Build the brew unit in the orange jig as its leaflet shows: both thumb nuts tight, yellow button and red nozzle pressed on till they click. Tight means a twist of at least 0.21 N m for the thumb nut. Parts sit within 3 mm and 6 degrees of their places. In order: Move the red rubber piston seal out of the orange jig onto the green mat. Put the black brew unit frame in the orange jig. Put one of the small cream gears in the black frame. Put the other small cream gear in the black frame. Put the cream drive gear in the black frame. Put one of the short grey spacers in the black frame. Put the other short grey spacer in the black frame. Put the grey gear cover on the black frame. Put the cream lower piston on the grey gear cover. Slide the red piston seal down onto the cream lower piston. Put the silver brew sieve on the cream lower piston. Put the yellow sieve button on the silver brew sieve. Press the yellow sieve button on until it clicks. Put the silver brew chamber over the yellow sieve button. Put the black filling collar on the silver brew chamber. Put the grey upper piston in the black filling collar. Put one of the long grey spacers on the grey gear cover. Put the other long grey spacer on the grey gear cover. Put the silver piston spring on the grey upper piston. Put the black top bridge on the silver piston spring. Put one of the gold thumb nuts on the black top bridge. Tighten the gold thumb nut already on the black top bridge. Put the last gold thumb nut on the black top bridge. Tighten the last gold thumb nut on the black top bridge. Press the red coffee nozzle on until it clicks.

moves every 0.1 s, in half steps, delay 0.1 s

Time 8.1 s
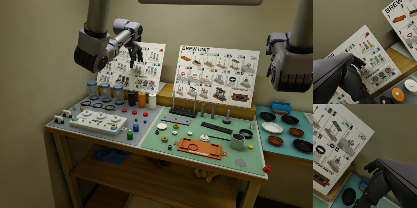C528 R643585477500600500533500595096t515488623i526605624m505606625r484606622l460602603e598548384 L474578519500600500468500405096t515512623i526395624m505394625r484394622l460398603e446544419

hold
R494488484
R486472458
R482474445
R482486448
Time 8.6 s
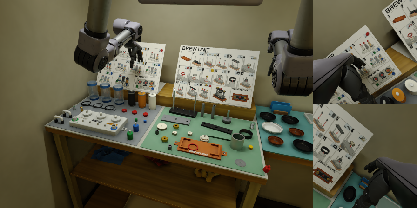C528 R641581470500600500533500595096t515488623i526605624m505606625r484606622l460602603e597549377 L474578519500600500468500405096t515512623i526395624m505394625r484394622l460398603e446544419

R487494466
R495498486
hold
hold
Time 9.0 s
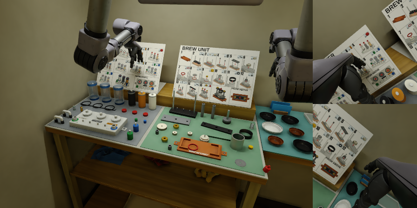C528 R639580465500600500533500595096t515488623i526605624m505606625r484606622l460602603e597550372 L474578519500600500468500405096t515512623i526395624m505394625r484394622l460398603e446544419

L504500496
L529500479
L557500458
L570500449
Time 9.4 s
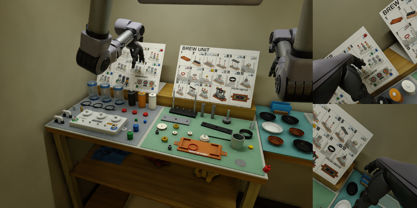C528 R639580465500600500533500595096t515488623i526605624m505606625r484606622l460602603e597550372 L480578515500600500468500405096t515512623i526395624m505394625r484394622l460398603e452547415

L570500449
L569500450
L570500449
L570502449
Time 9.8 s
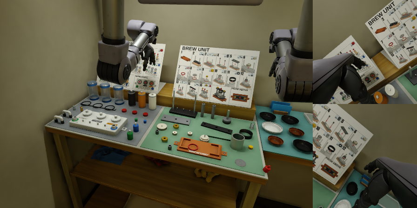C528 R639580465500600500533500595096t515488623i526605624m505606625r484606622l460602603e597550372 L496578503500600500468501405096t515512623i526395624m505394625r484394622l460398603e473551404

L567502449
L564500452
L541500471
hold
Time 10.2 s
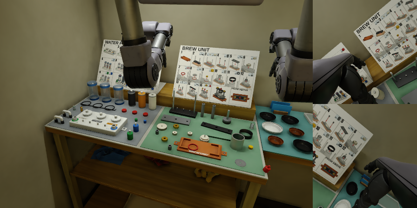C528 R640580465500600500533500595096t515488623i526605624m505606625r484606622l460602603e597550372 L509578494500600500468500405096t515512623i526395624m505394625r484394622l460398603e493550394

hold
hold
hold
hold
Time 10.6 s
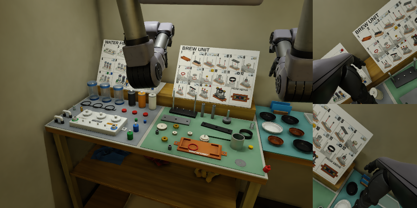C528 R639580465500600500533500595096t515488623i526605624m505606625r484606622l460602603e597550372 L508578494500600500468500405096t515512623i526395624m505394625r484394622l460398603e493550394

B497506505
B492516513
B486527522
B481536530
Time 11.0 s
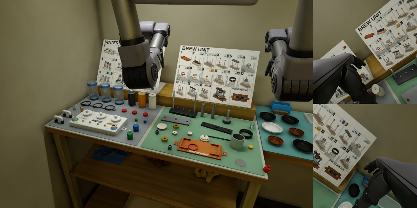C528 R629580469500600500529500596096t515488623i526605624m505606625r484606622l460602603e590550374 L497578492500600500471500404096t515512623i526395624m505394625r484394622l460398603e485550392

L499500499 B477544537
B473551543
R496502498 B471554546
B470555546
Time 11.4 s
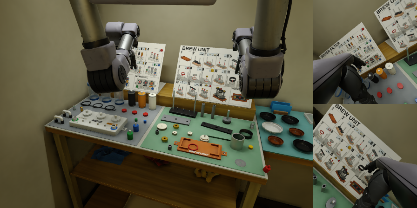C528 R592580476500600500517500599096t515488623i526605624m505606625r484606622l460602603e565550377 L458578483500600500483500401096t515512623i526395624m505394625r484394622l460398603e459550382

B470555546
B472553545
B474548541
B479539534
